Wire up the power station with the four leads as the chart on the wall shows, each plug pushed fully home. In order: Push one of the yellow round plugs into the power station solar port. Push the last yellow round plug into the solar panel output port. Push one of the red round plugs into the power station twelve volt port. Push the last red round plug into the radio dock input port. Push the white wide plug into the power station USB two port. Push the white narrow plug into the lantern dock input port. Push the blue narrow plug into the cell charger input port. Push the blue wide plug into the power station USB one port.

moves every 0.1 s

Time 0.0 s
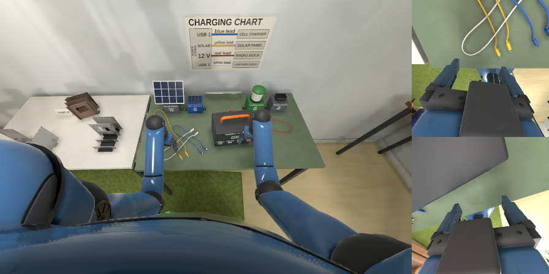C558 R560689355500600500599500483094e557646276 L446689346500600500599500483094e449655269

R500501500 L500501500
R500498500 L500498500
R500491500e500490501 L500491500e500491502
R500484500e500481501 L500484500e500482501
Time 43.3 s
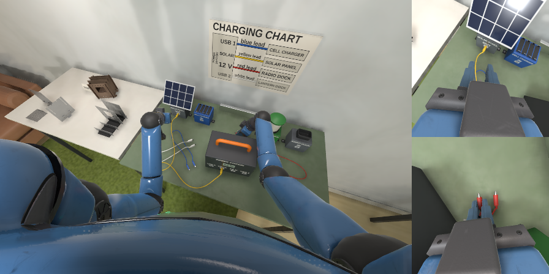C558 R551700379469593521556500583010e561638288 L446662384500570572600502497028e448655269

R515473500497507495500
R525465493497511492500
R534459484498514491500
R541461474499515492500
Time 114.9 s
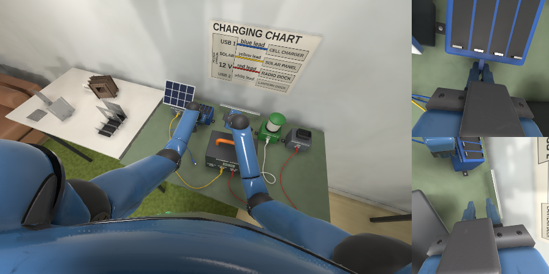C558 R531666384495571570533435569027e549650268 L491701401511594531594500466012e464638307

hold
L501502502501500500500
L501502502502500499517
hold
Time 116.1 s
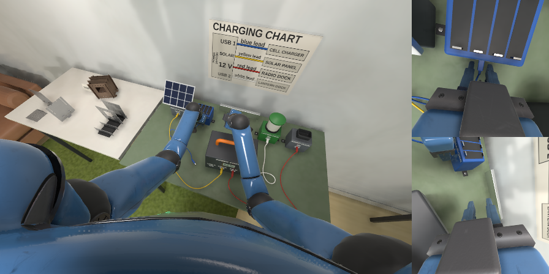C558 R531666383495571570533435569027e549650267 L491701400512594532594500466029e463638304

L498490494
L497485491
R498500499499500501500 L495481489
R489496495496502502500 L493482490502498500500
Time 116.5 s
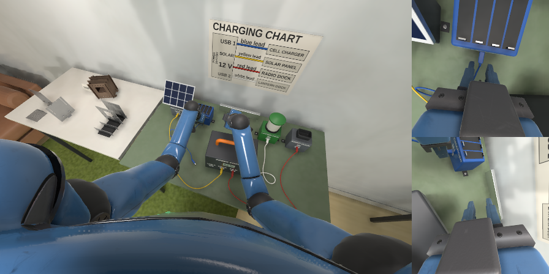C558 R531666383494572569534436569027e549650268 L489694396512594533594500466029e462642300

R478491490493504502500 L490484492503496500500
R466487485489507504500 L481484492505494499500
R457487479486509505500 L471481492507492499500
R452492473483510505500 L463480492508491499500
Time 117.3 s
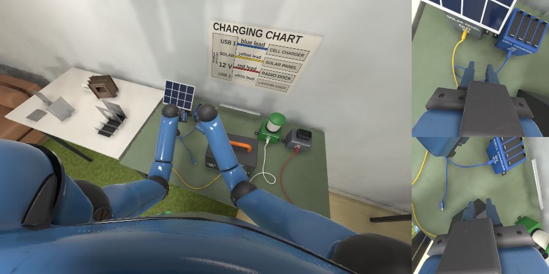C558 R497665362497594535560474576027e533643276 L462677389504585553599502489029e452651282

R472535458482512503500 L454483494508491500500
R477540458483512502500 L455484494508491500500
R483541459485512501500 L456484494508490500500
R488541462488512501500 L458485494508491500500
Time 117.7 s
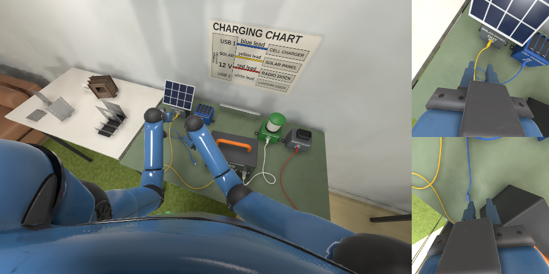C558 R487679345498599513572492569027e530644272 L444670387497578562600502501029e448654275

R492538467491511500500 L463486494507492500500
R495532477493509499500 L471489495505494500500
R499524486496506499500 L479493496504496500500
R500514494498503500500 L489497499502497500500
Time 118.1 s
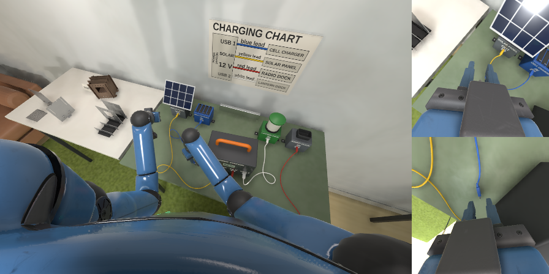C558 R484694333500600501582499557027e531646268 L430664385491572568599501512029e446655271

hold
L500501501
hold
R500503499
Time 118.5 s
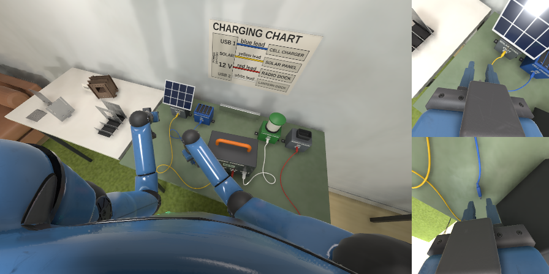C558 R484696332500600500583500556027e531646267 L428663384489572569599501514029e446654271

R500514498500502500500
R501526497501503500500
R501526498
R500520500
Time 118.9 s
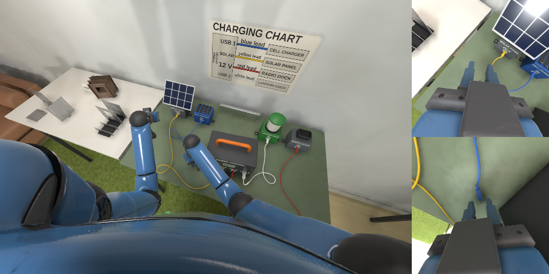C558 R485704331500600500584500553027e532647266 L428663384489572569599501514029e446654271

R500514501
R500510501
R500505500
hold
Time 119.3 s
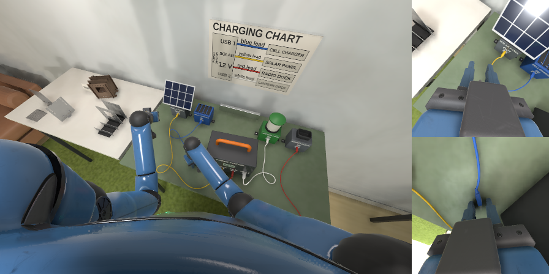C558 R485708331500600500584500554027e531647266 L428663384489572569599501514029e446654271

R500501500500500500472
hold
hold
hold
hold
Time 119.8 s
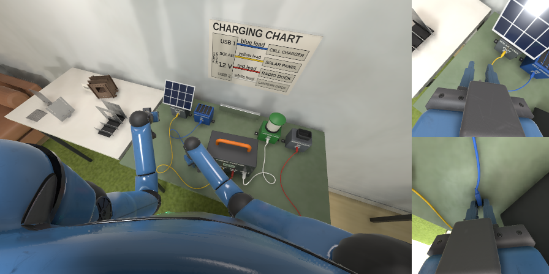C558 R485708331500600500584500554010e531647266 L428663384489572569599501514029e446654271

hold
hold
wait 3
R500497500
R500493500
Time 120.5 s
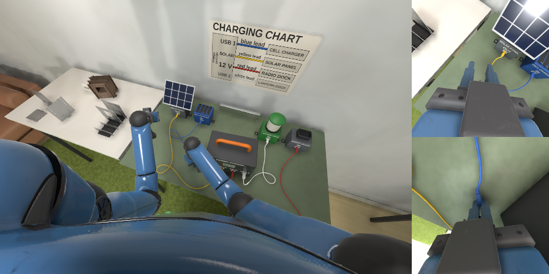C558 R485708331500600500584500554008e532647266 L428663384489572569599501514029e446654271

R500488500
R499484500500499501500 L501501498500501500500
R496483502500493503500 L507500492499504499500
R493484503501486506500 L514500484498507497500
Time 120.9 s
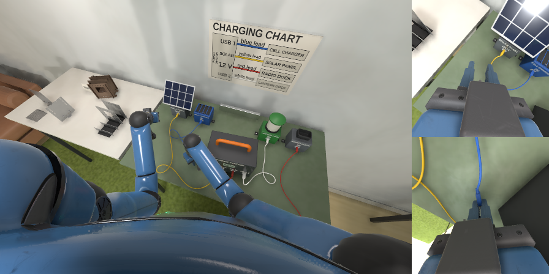C558 R484702331499600500583501555008e532647266 L428663384491572569599501512029e446655270

R491478504503479509500 L522500475496511496500
R490471501505473512500 L529499468495515495500
R494468496509470512500 L533498463495517495500
R500469490513470512500 L534498460494518495500
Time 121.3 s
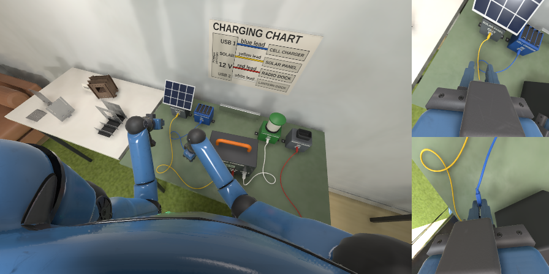C558 R481689332481598505554506584008e535649264 L441662370510576564599494491029e447656262

R505474483516471510500 L535498459493519494500
R509480478520472508500 L535499459493519493500
R512485478523474505500 L535499459494519493500
R513487480526476501500 L535498458494519494500
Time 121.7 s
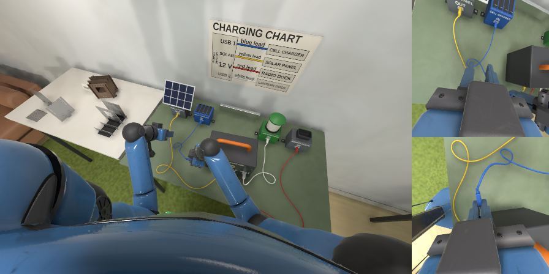C558 R484678324464591521514483598008e546655248 L456661352534580550592483465029e449657254

R514489483528478498500 L534499458494519494500
R516490487529479495500 L533499458494519493500
R516491491529481493500 L532500458494519493500
R516491494530483491500 L532501458495519492500
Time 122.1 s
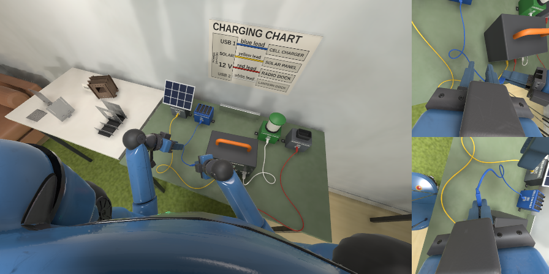C558 R491673318459579546482444581008e558657230 L470660334553579532577472443029e450657247

R516491497531484490500 L531503459495518491500
R516491498530485489500 L529504460495517491500
R514492499529488489500 L527507464497516490500
R511493499526490490500 L524509469498514490500
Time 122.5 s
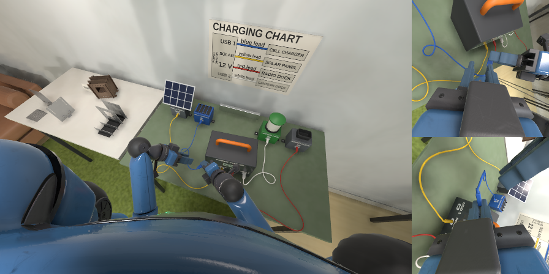C558 R498668317458560568456421542008e570654215 L483661317568572512556459428029e450656238

R507495499521492491500 L519510478498510491500
R504497499515495493500 L514510487499506493500
R502499500508497497500 L507507494500503496500
hold
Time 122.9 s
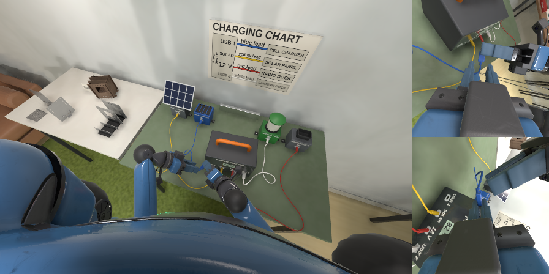C558 R500666316457547577445419519008e575651209 L489665310576565503543453423029e450655232

L500501500
hold
hold
L504504500
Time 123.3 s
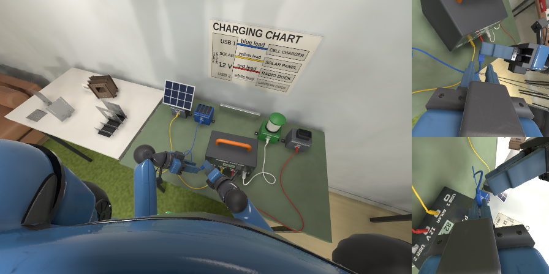C558 R500666316456547577445418518008e575651209 L489665310576565503543453423029e451655232

L510508500
L512511500500500501500
L512511501
L510509501
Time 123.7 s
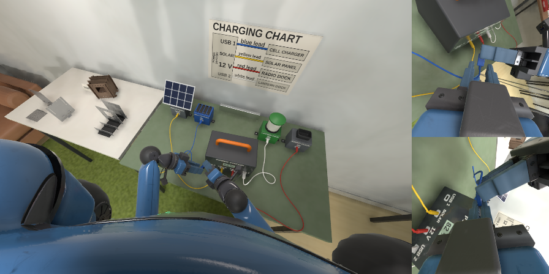C558 R500666316456547577445418519008e575651209 L494668310576565503544453423029e449654231

L507507500
L504505500
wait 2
L500501500500500500472
hold
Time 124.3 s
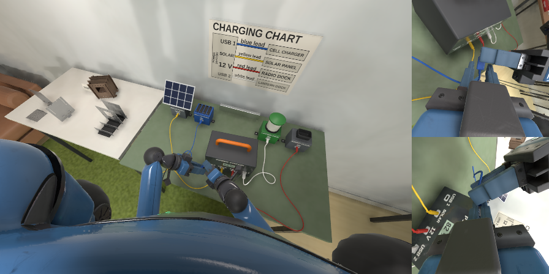C558 R500666316456547577445418519008e575651209 L496670310576565503544453423029e448654231

hold
hold
hold
hold
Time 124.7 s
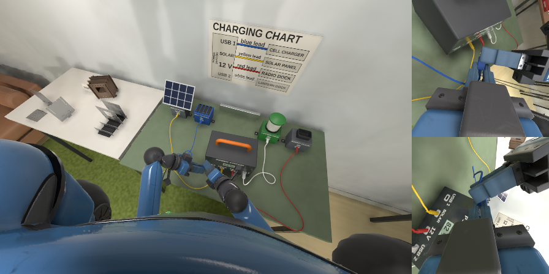C558 R500666316456547577445418519008e575651209 L496670310576565503544454423015e448654231

hold
hold
R500502500500500500520
hold
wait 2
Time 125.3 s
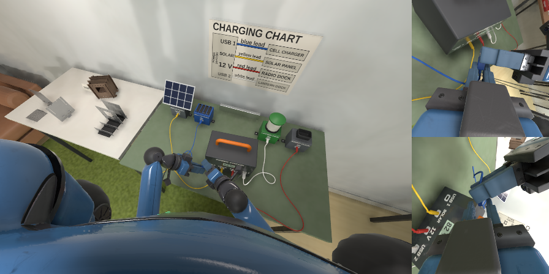C558 R500666316456547577445418519028e575651209 L496670310576565503543453423015e448654231

hold
hold
R502498495
R505495490
R508493485
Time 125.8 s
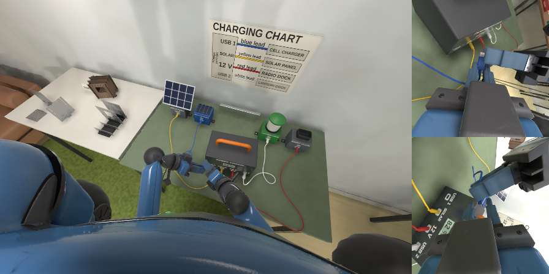C558 R501665315456547577445418519028e577650207 L496670310576565503543453423015e448654231

R511490484499501500500 L500502500500499500500
R514487493497505504500 L500505502500495504500
R518484506495511508500 L500509504499490510500
R528478519495517512500 L499512505499486515500
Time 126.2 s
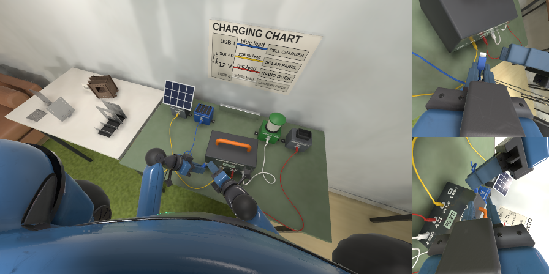C558 R507659312460548578452416526028e578648204 L496672311570571508553456427015e446654230

R537473529496521516500 L497513507499483517500
R543471534499523518500 L497514507499482517500
R546471537502524518500 L497514506499482517500
R548472538503524518500 L496513505500482517500
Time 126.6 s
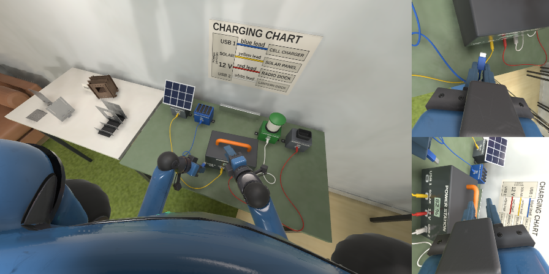C558 R523648323474543587482410539028e567651204 L495677313549585521576470443015e440654230

R548474538503523518500 L496512505501482516500
R546477536504521517500 L497512504501483515500
R542480533504519515500 L497511503501484513500
R533484526503515512500 L497509502500488511500
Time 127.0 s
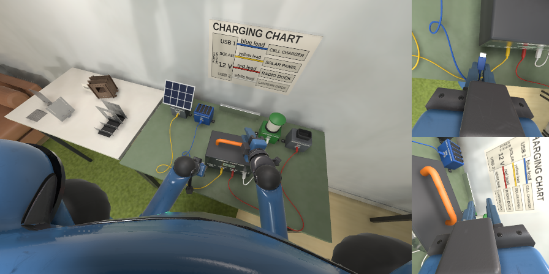C558 R543636339493534594519408534028e558655215 L494682315521593531593491465015e437655236

R524489518502511509500 L498506501500492508500
R513495509 L499504500500495504500
R504499503501502501500
hold
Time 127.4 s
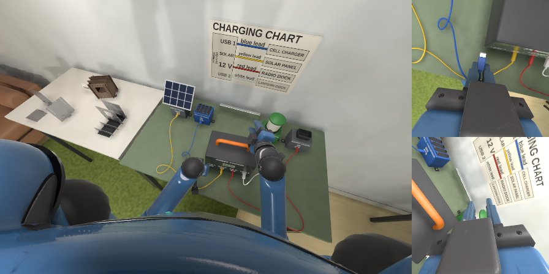C558 R551632346502531595533410529028e556656221 L493684315508594533597500476015e438655239

hold
hold
hold
R500502500
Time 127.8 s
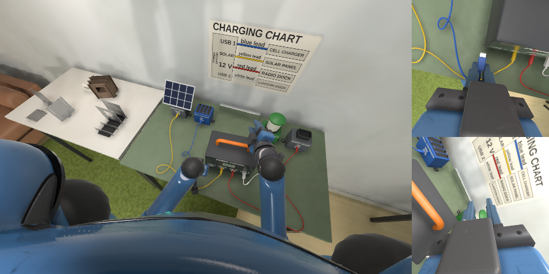C558 R551632346502531595533410528028e556656221 L493684315508594533597500476015e438655239

R499502500
hold
hold
hold
L511516497
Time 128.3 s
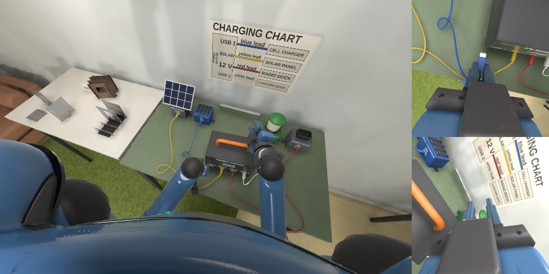C558 R551632346502531595533410528028e557656221 L493684315508594533597500476015e438655239

L521530495
L522531496
L518526499
L514521503
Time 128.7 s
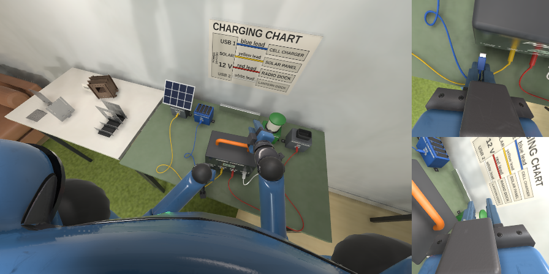C558 R551632346502531595533410528028e556656221 L502696314508594533597501476015e438656242

L510516505
L506512506
L504508506
L502504504
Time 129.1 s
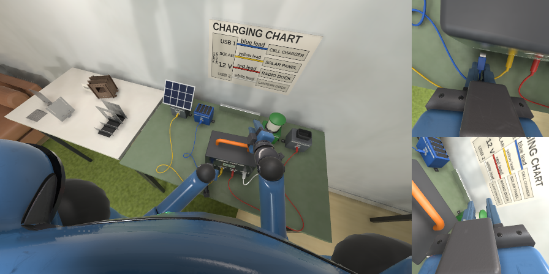C558 R551632346502531595533410528028e557656221 L505701316508594533597500476015e441656244

hold
hold
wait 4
L500502499
hold
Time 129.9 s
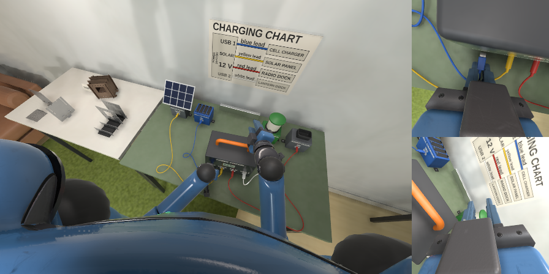C558 R551632346502531595533410528028e556656221 L505701317508594533597500476015e441656244

L500501500
hold
L501501501
L501501503
L501501504
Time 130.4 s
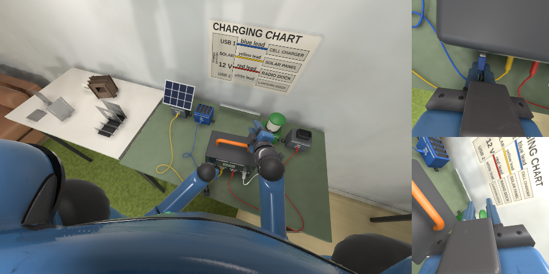C558 R551632346502531595533410528028e556656221 L505701317508594533597500476015e441656245

L501501504
L501501504
L501501505
L502501505
